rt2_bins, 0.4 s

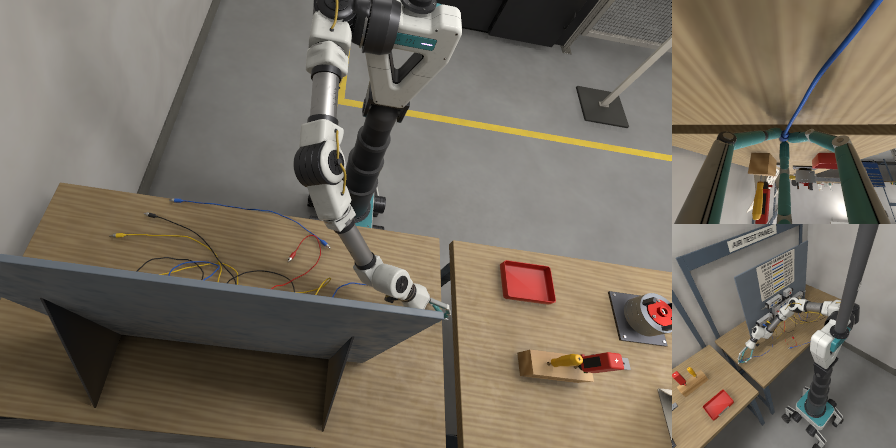R 600 261 830, 8 72 -69, -85 41 33, 11, tips 0 -10 200, 3 10 197, -13 8 200. Base. Camera 907 -191 1964, -45 7 -89, -10 99 13

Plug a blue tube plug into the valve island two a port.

0 145 122 117 133 126 118 255 128 128 128 128 128 128 128 128 128 128 128 128
